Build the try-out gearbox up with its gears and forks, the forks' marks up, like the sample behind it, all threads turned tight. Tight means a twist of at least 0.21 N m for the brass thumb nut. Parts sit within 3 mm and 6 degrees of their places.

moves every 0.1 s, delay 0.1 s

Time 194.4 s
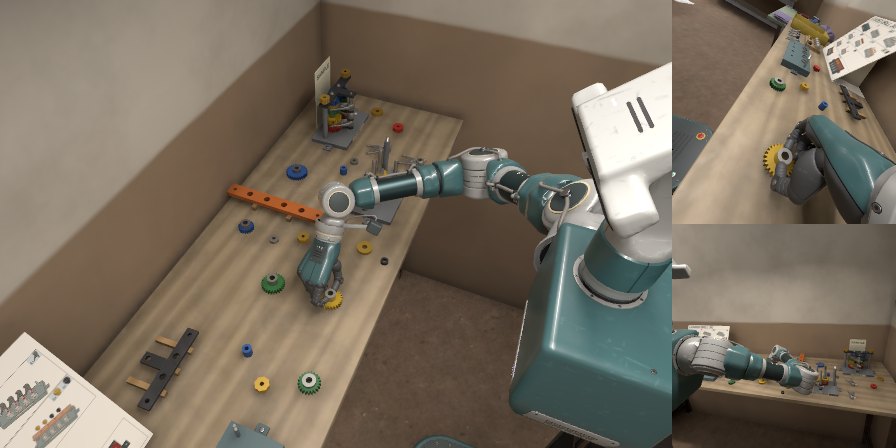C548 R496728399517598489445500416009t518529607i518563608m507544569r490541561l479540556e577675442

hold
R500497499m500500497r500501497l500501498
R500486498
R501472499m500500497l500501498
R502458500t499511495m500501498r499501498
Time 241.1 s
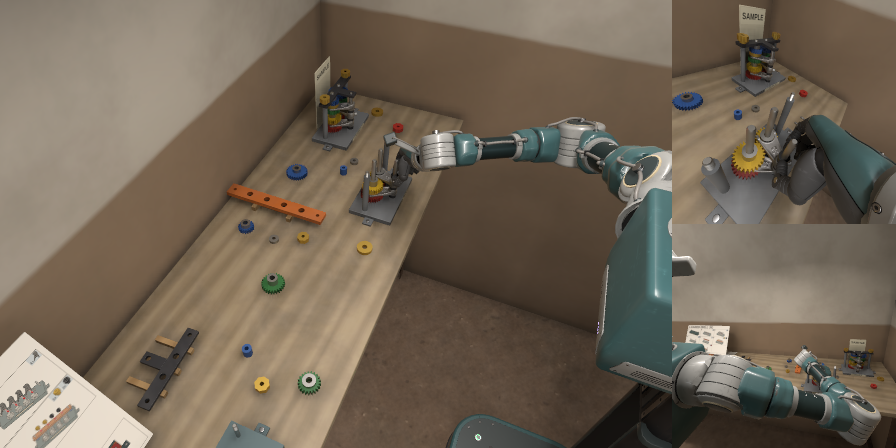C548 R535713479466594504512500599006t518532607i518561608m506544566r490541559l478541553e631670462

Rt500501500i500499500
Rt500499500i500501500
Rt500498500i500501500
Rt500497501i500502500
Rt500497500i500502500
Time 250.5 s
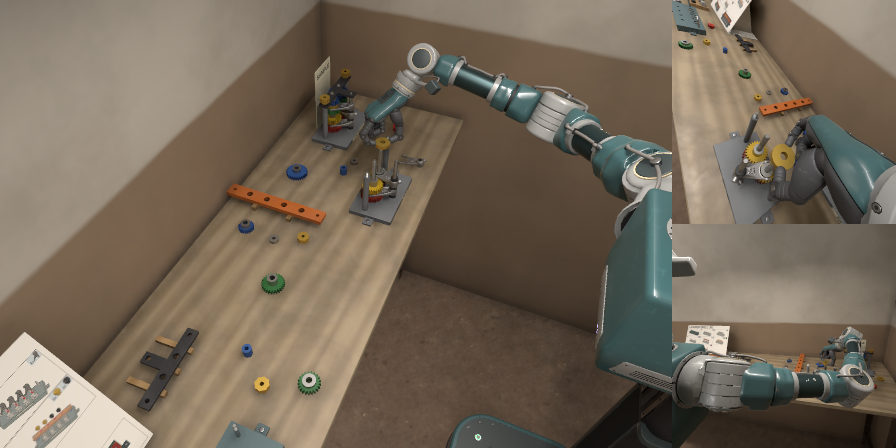C548 R527695489505598480403500474019t517523607i518569608m506545563r490542556l478542551e616657466

hold
R501500499
R501500498
hold
hold
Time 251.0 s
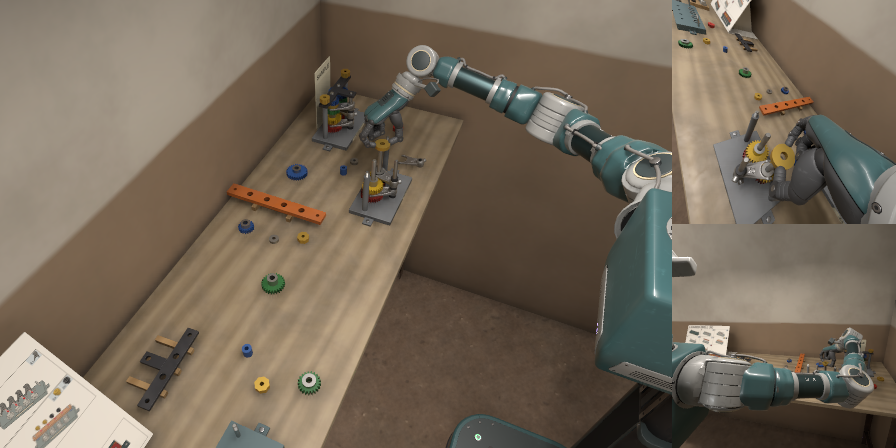C548 R527696489505598480404500474019t517523607i518569608m506545563r490542556l478542551e616658466

hold
R500500499
R500501499
R499502499
R499503499
R500503499
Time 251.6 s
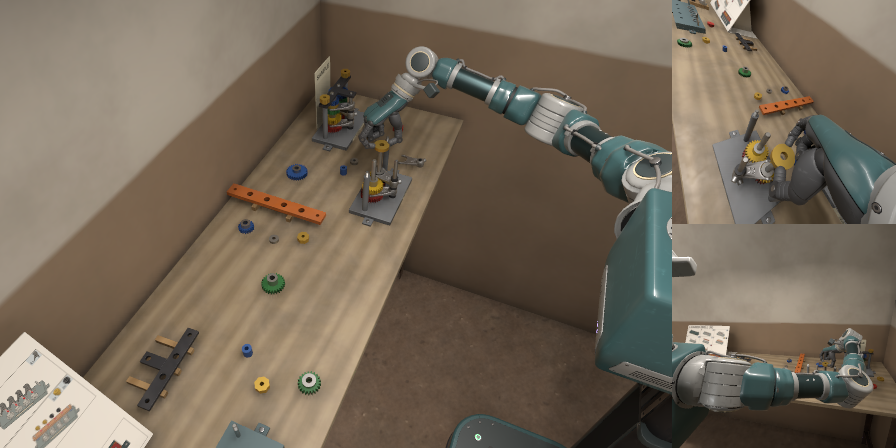C548 R526697489505598480404500474019t517523607i518569608m506545563r490542556l478542551e616658466

R501503499
R501502498
R501502498
R501502498
R501502499
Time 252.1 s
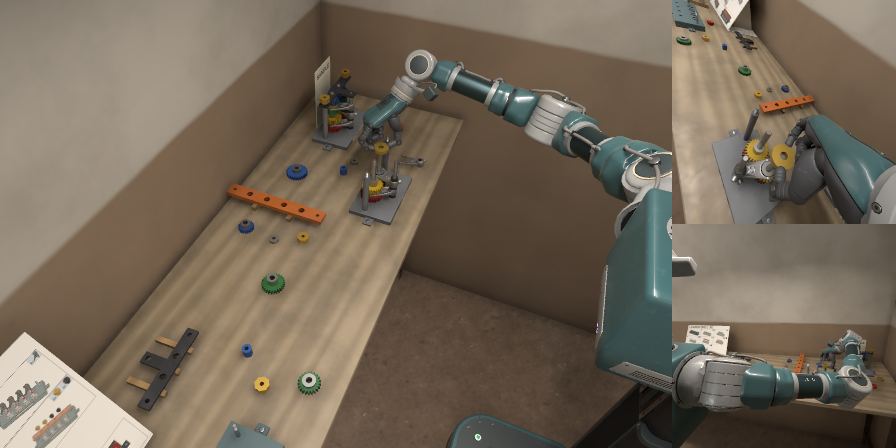C548 R526699489505598480403500474019t517523607i518569608m506545563r490542556l478542551e616659466

R500502499
R501503498
R501502498
hold
hold
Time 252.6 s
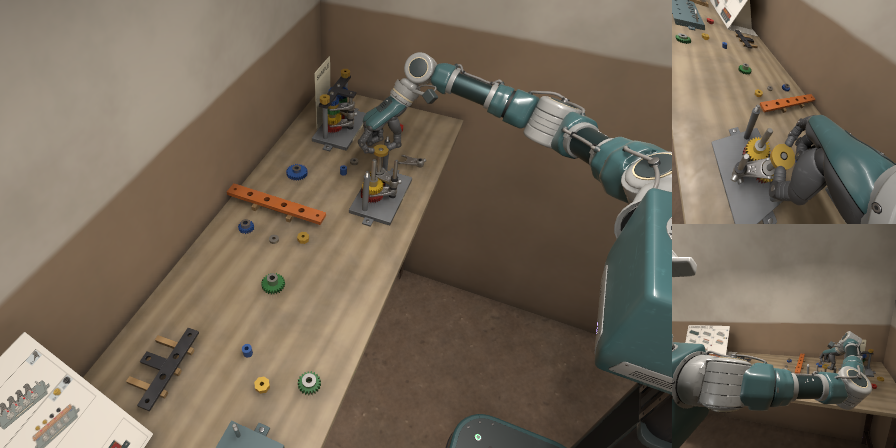C548 R526701489505598480403500474019t517523607i518569608m506545563r490542556l478542551e615659465

R501508498
R501517498
R500525498e496507497
R500527498e496507497
R501524498
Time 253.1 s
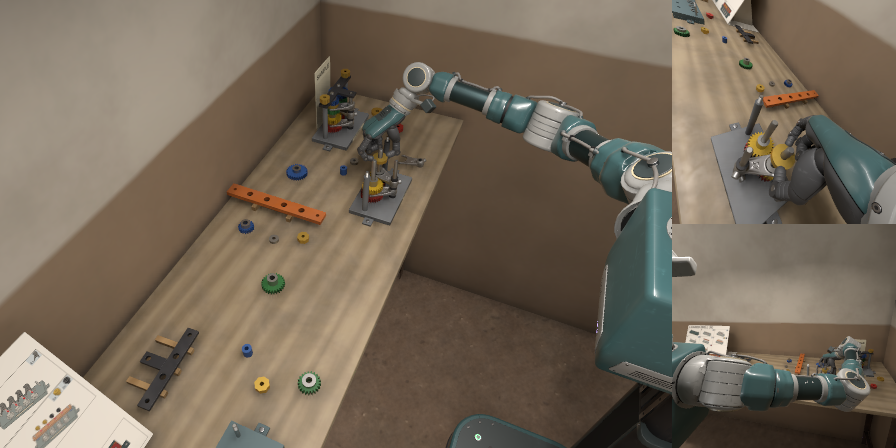C548 R526709489505598480404500474019t517523607i518569608m506545563r490542556l478542551e615661465

R501517498
R500511499
R501508499t500505498i501493497
R501504498t500502499i500497499
Rt500499500i500501500
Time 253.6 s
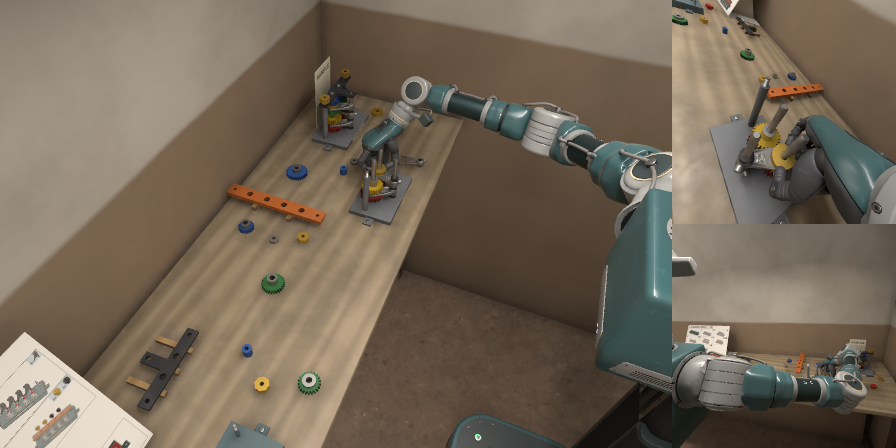C548 R526717489505598480403500474019t518523607i518569608m506545563r490542556l478542551e614664463

hold
Rt499497500i500502500
Rt499497500i500502500
Rt499495500i500505500m500500502r500499501l500499501
Rt499498500i499504500m500499505r501497503
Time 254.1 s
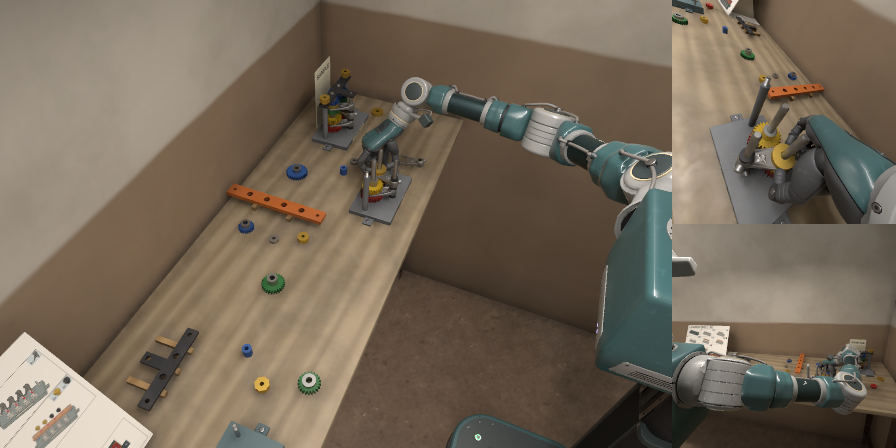C548 R526717489505598480404500474024t517520607i517572608m506545563r490542556l478542551e614664463

Rm500498507r500498506l501498505
Rm500499507l501499504
Rm500500505r500500503
Rm500501503r500500502l501499503
Rm500500502r500500502
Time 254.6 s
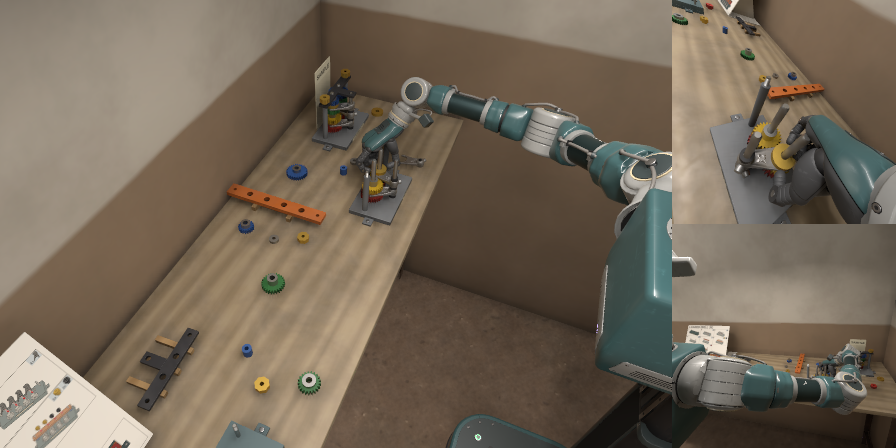C548 R526717489505598480404500474026t516518607i516576608m506543573r490540562l479539556e614664463

Rr500500502l501499502
Rr500500502l500500502
R501497499t501503500i500497500r500500502
R501486499t501505500i500495500
R501471498
R501457498t500500499i500499500
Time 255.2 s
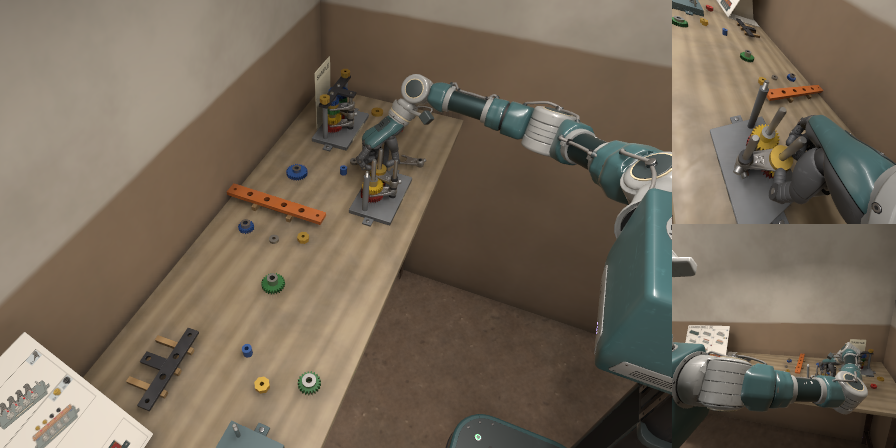C548 R526713489505598480404500474021t517522607i517572608m506543574r490540566l479539559e615664464

R500450496t500500499i501497499m500500499r500500499
R497451486t500498500i500499500m500501500r500500501
R494460472t500500501i500499499r500500501
R489480454t500504500i500496499m500500499r500501499l500501499e505497502
R485500442500499500500t500501500i500499500m500500501r500501500l500501500e504505499
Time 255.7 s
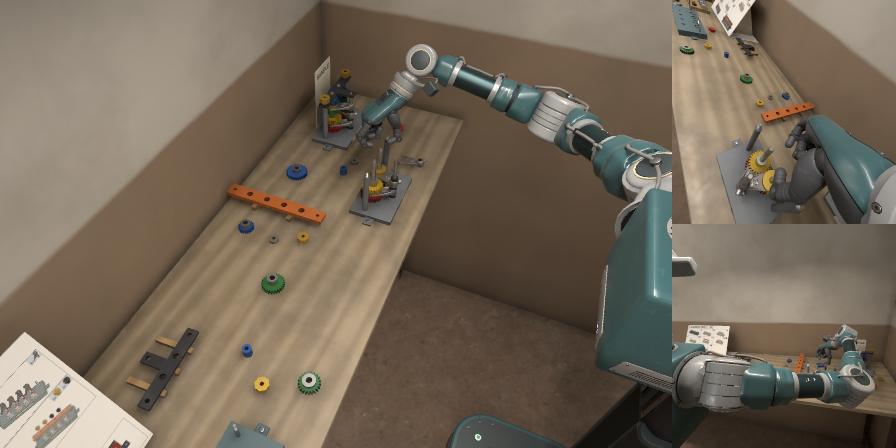C548 R524691482505598480403500474020t517522607i517570607m506544574r490540566l479539559e617657466

R483511435t500501500i500501501m500500501l500500501e500510497
R482513434r500500501e495511496
R482512434e491512495
R483512434499499500500e486512494
R483512434
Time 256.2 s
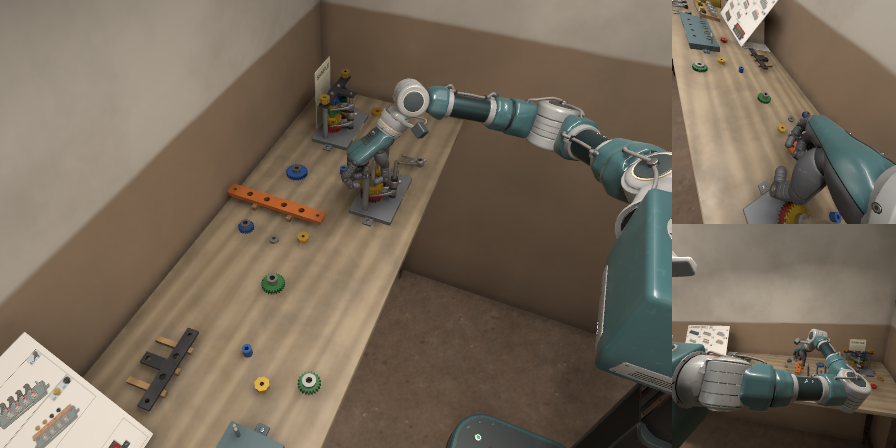C548 R515696449506598480404500473018t517524606i517570608m506544574r490541566l478539560e616661465

R482512434
R482512434
R483512434
R483512435
R483512435500499500500
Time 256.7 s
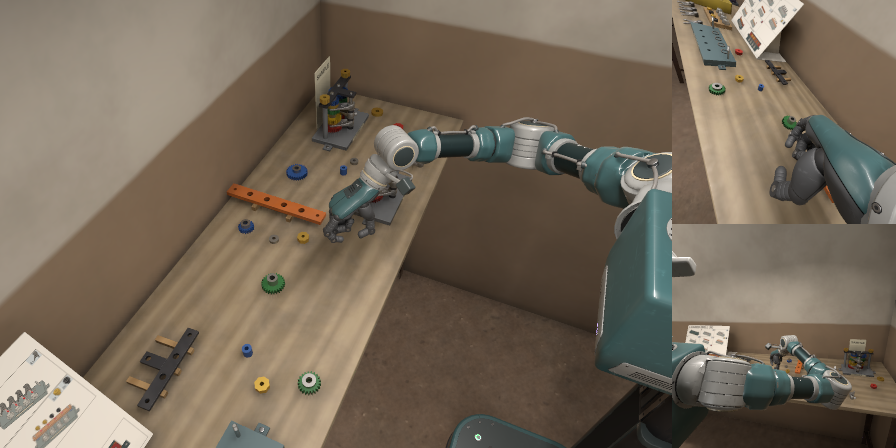C548 R506703415506598480404500472018t517524606i517570608m506544575r490541566l478539560e604669459

R483512434
R483512434
R483512435
R483512435500499501500
R483513436e467510465
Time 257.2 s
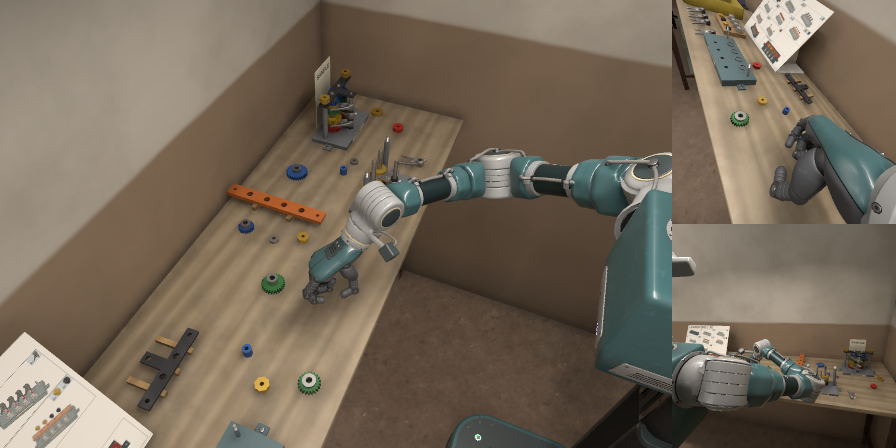C548 R496710381507598480404501471018t517524606i517570608m506544575r490541566l478539560e585678445

R484514440
R487516452
R492519464
R496517480
R499514492
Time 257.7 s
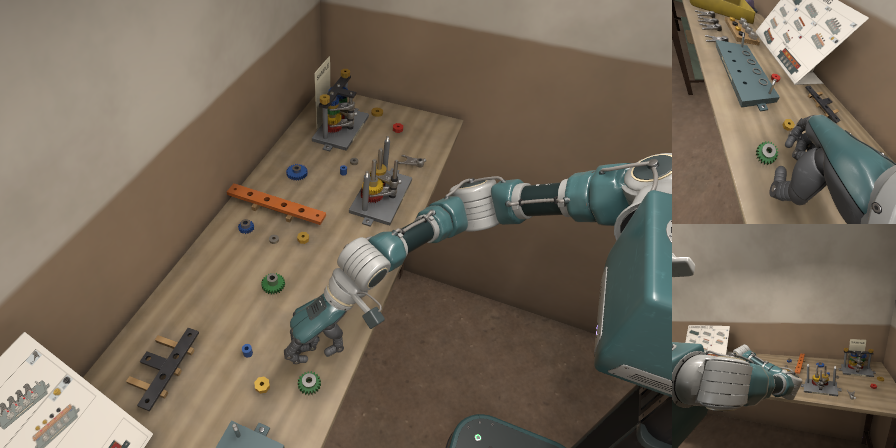C548 R490718356506598480404500470018t517524606i517570608m506544575r490541566l478539560e572683428

R500508498
R501505500
hold
hold
hold
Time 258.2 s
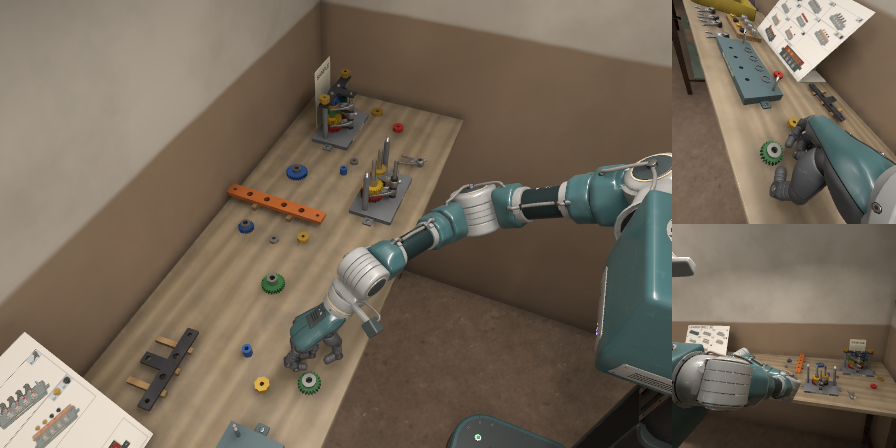C548 R489722355506598480404500471018t517524606i517570608m506544575r490541566l478539560e572685426

R497505494
R493511489
R492515488
R494516490
R497513494
R499508497
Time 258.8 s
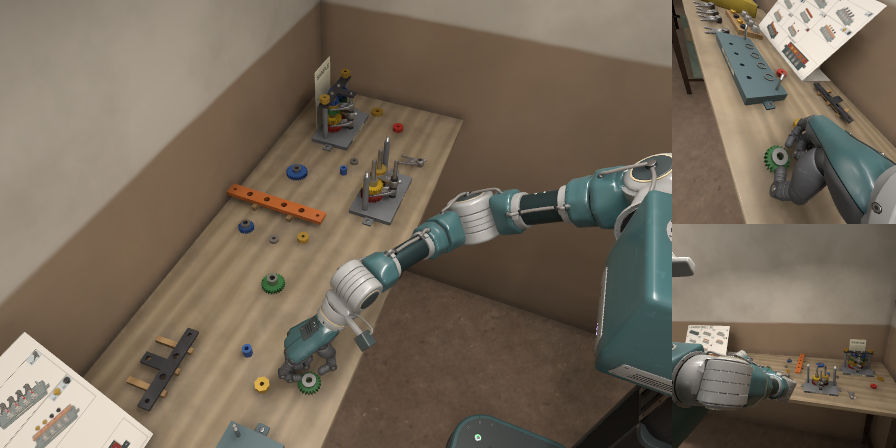C548 R486727351506598480404500471018t517524606i517570608m506544575r490541566l478539560e571687421

R500503499500500500500
hold
hold
hold
R501502500
R501505500
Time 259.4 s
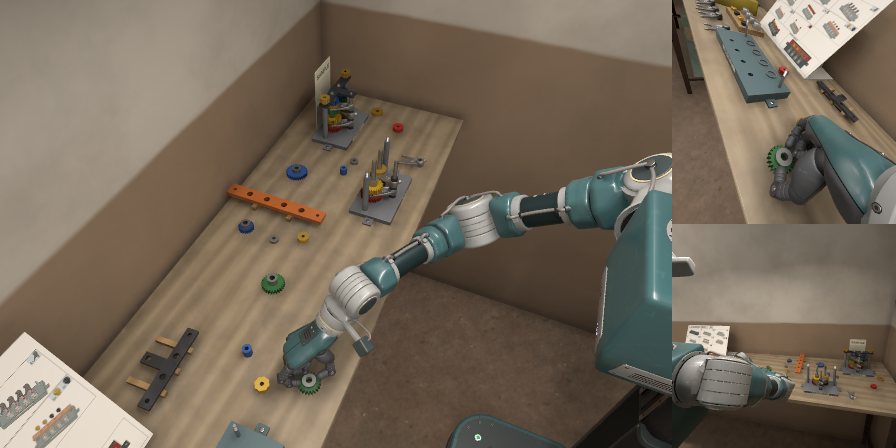C548 R486729351506598480404500470018t517524606i517570608m506544575r490541566l478539560e571687420

R501506500
R501499499
hold
R500500499
hold
